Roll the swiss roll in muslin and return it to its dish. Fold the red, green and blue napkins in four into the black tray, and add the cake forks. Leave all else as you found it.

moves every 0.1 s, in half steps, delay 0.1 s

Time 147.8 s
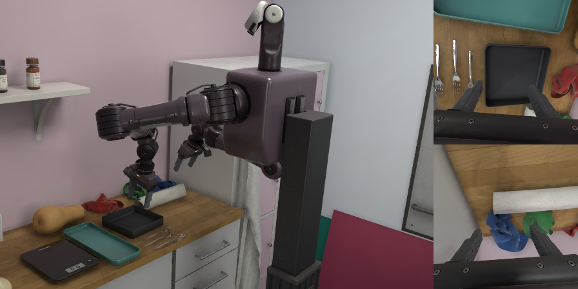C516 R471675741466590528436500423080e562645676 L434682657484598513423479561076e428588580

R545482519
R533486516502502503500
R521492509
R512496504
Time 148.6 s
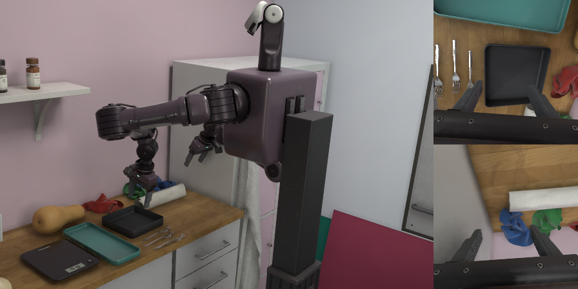C516 R480671746464588530435500424080e566646670 L434682658484598513423479561076e428588581

R514498485 L511496529
R521498481 L514496541501500502500
R527500476 L516494555502502503500
R529500472 L518494563
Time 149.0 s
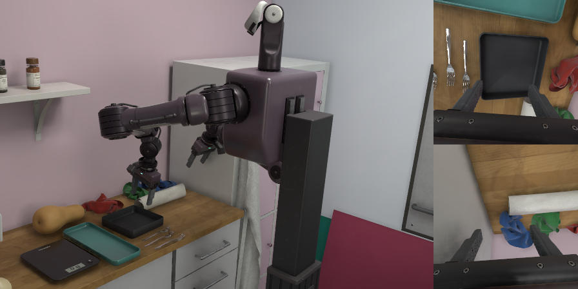C516 R483671742464588530435500424080e568647668 L436681665483598514424478561076e428589586

R531500468 L522494573502502503500
R533498467 L523494579502502503500
R533498467 L524492583502502503500e527496584
R533500467 L525492588502502503500
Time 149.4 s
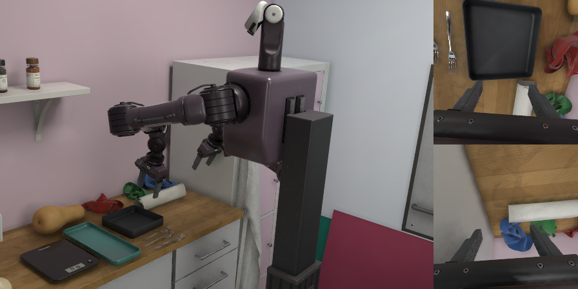C516 R490671736464588530435500424080e576647662 L440681682482597516425476562076e432591601

R533500470 L525492588503502505500
R531500471 L525492588503502505500
R525498473 L523492584502502503500
R520498476 L522492580502502503500
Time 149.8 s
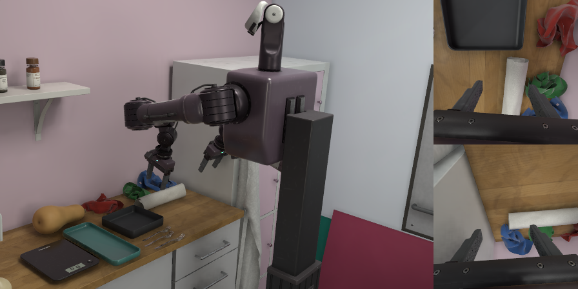C516 R497671729464588530435499424080e583646656 L445679702479596518427473563076e440590619

R515500482 L521494571502502503500
R509500489 L519494565502502503500
R504498492 L516494555502502503500
L514494544504502502500
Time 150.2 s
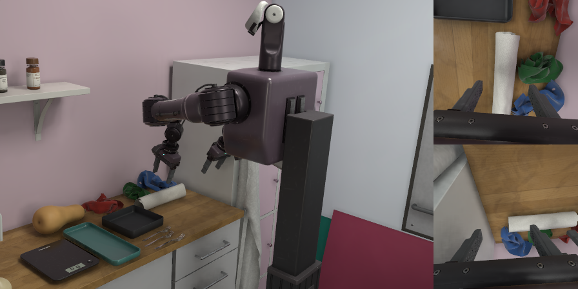C516 R500671726464588530435499424080e588645654 L450678718477596519428471563076e452590633

L508496529
L503498515501500502500
L502498503
hold
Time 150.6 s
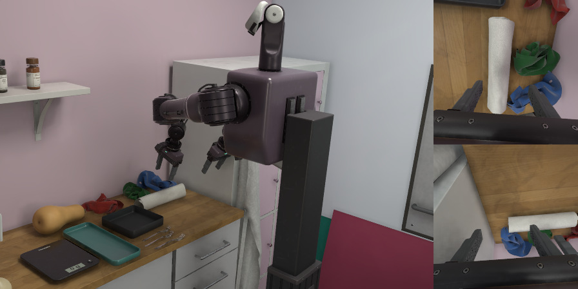C516 R500671726464588530435499424080e588645654 L451678724476595520429469563076e460590639

L500498497
hold
hold
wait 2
L500498493
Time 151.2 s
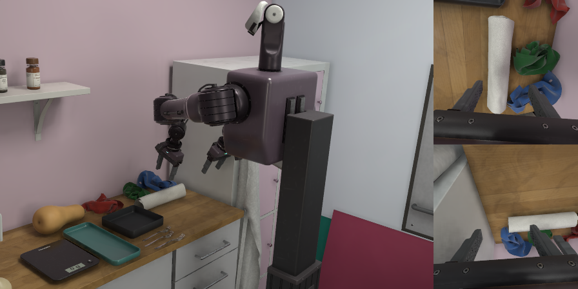C516 R500671726464588530435499424080e588645654 L451678725476595520429469563076e461590640

R499498496
L498498494
R499498496
hold
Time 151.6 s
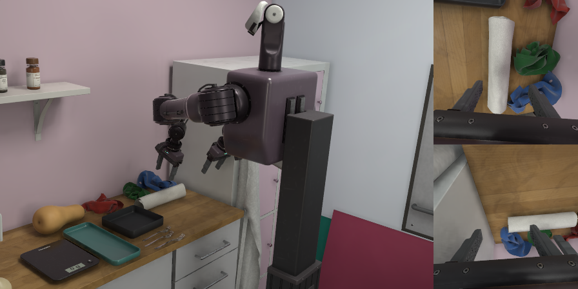C516 R500671726464588530435499424080e588645654 L451678724476595520429469563076e460590639

hold
R500504497 L501502494
R500516497e496518505 L501516494e504514502
R500532497e496536505 L499532496e505532504
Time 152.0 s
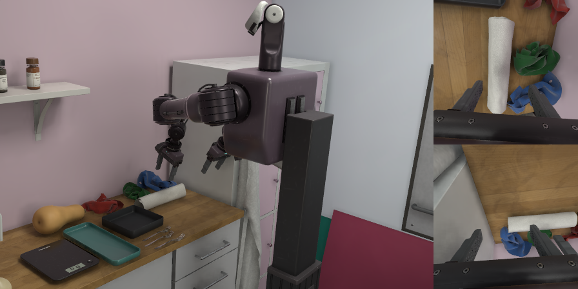C516 R499671726464588530435499424080e588645654 L451678724476595520429469563076e460590639

R500544497e497544502 L500542497e505544504
R500548497e496542501 L500548497e507546503
R500546497e497542502 L500546497e507544503
R500534497e495542503 L500534497e501540502
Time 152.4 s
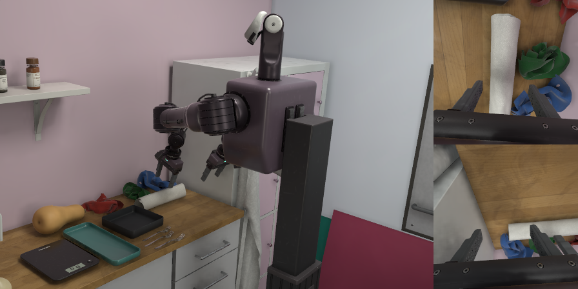C516 R500681726464588530435499424080e589653654 L451688724476595520429469563076e460598640

R500518497e493538505 L502518496e498528501
Re493518505
hold
hold
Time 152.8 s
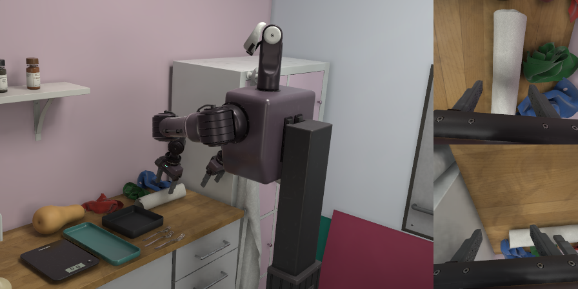C516 R500686726464588530435499424080e588660654 L451693724476595520429469563076e460604640

hold
hold
Le503512498
L500498497e503526493
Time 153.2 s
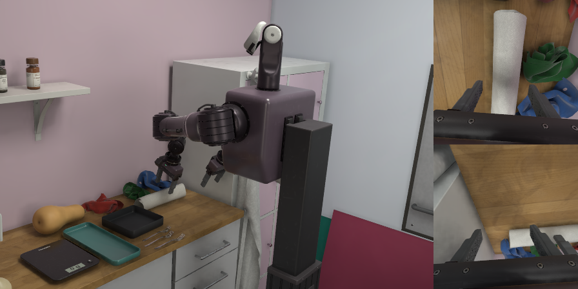C516 R500686726464588530435499424080e588659654 L451693724476595520429469563076e460604640

Le503534490
R499498496 Le503532490
Le505532489
Le506534488
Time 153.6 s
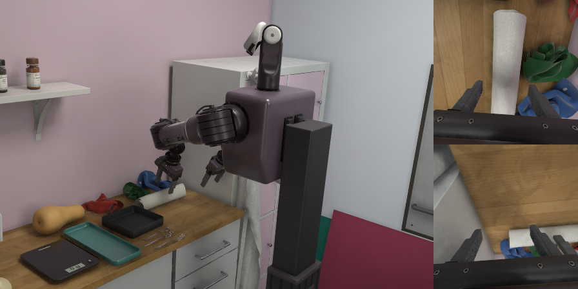C516 R499686726464588530435499424080e588660654 L451693724476595520429469563076e460612637

Le508536487
Le508534487
Le511532488
Le512534486
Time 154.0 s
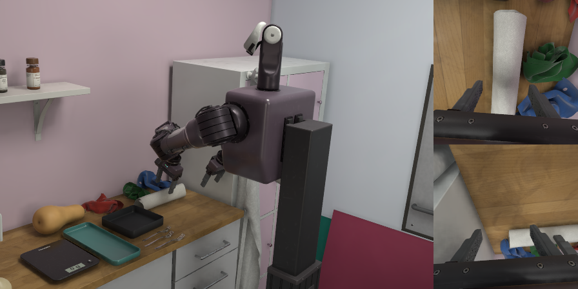C516 R499686726464588530435499424080e588659654 L451693724476595520429469563076e462620634

Le512534486
Le515536487
Le517534486
Le519532485
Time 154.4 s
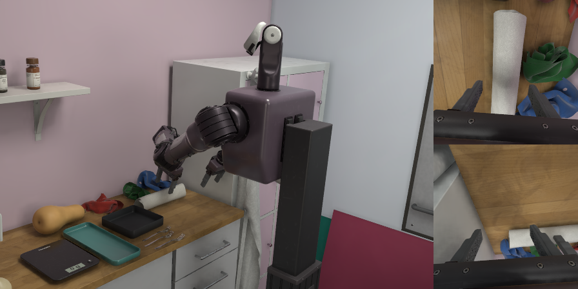C516 R500686726464588530435499424080e588660654 L451693724477595520429469563076e464626631

L498500497
L498504497
L497510500
L496514501
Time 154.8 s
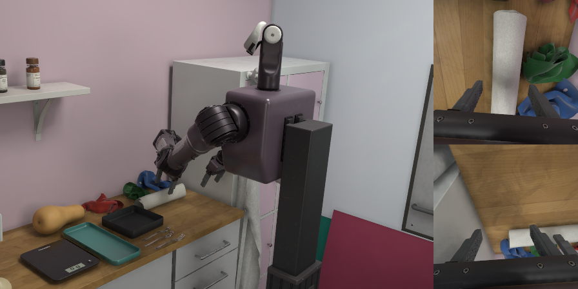C516 R499686726464588530435499424080e588659654 L451694724476595520429469563076e467631629

L494518502
L496522501
L497524502
L495524503
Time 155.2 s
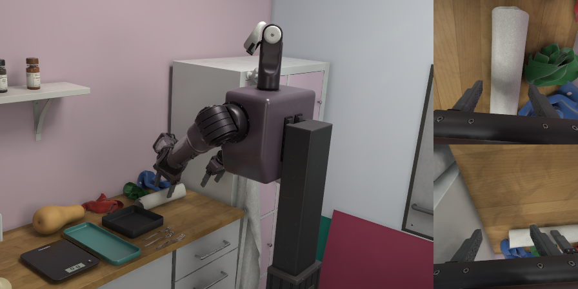C516 R499686726464588530435499424080e588659654 L449699725476595520429469563076e467630630

L492524503
L494522502
L496520501
L496518501
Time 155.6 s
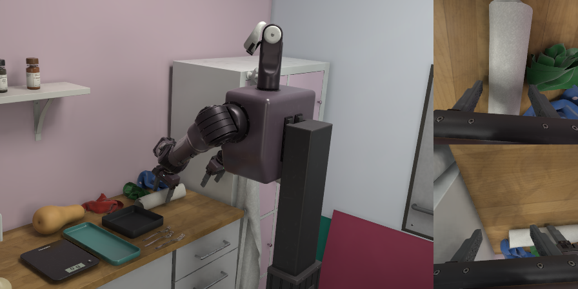C516 R499686726464588530435499424080e588659654 L448704727476595520429469563076e468628632

L497512500
L499506498
L498502497
hold
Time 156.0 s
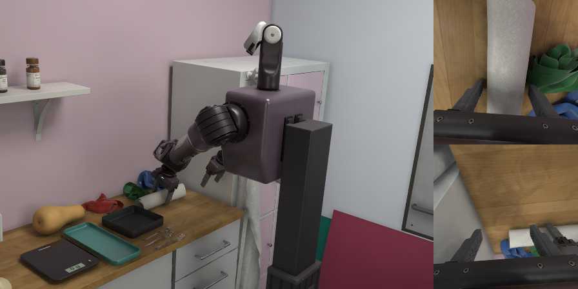C516 R500686726464588530435499424080e588659654 L447707727476595520429469563076e469627634

hold
L502498496500500500497
L502498496500500500496
hold
hold
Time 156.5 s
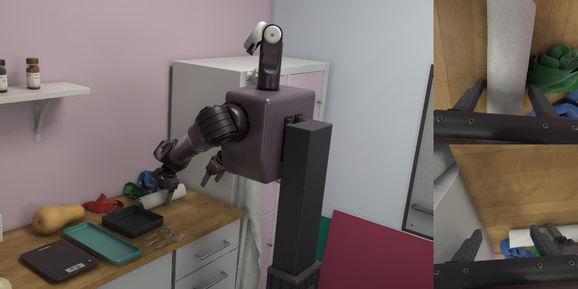C516 R499686726464588530435499424080e588659654 L447707727476595520429469563076e469627634

hold
L499498496500500500497
hold
hold
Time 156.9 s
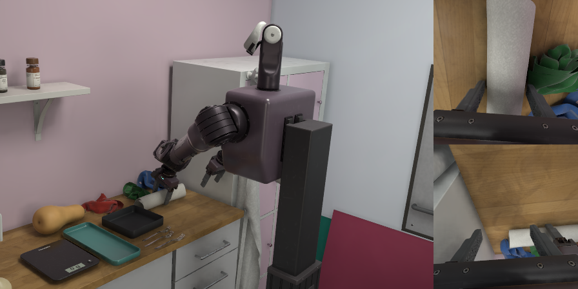C516 R499686726464588530435499424080e588659654 L447707727476595520429469563069e469627634

L502496496502500499497
hold
L499498496500500500497
hold
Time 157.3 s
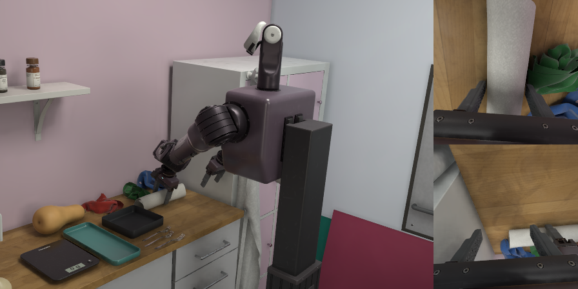C516 R499686726464588530435499424080e588659654 L447707727477595520429469563063e469627633

L502498496500500500497
L502498496
L501498494500500500497
L499498496
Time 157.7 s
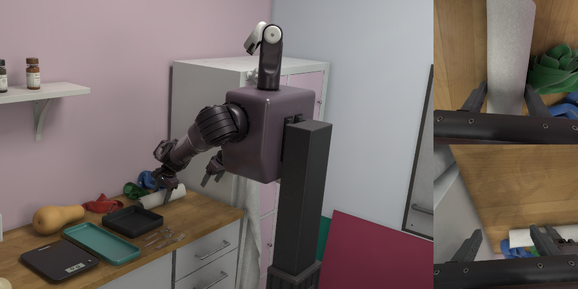C516 R499686726464588530435499424080e588659654 L447707727477595520429469563057e469627634

hold
L500496497500500500497
hold
hold
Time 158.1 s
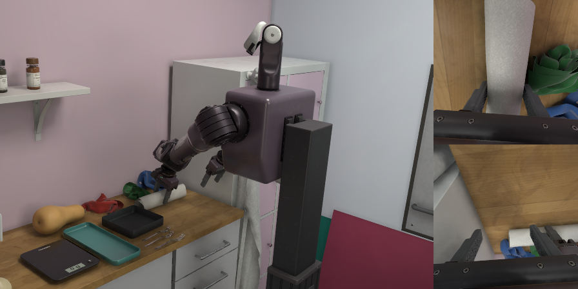C516 R499686726464588530435499424080e588659654 L447707727477595520429470564056e469627634

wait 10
L502492496
L504488495
L504482492
L503476490
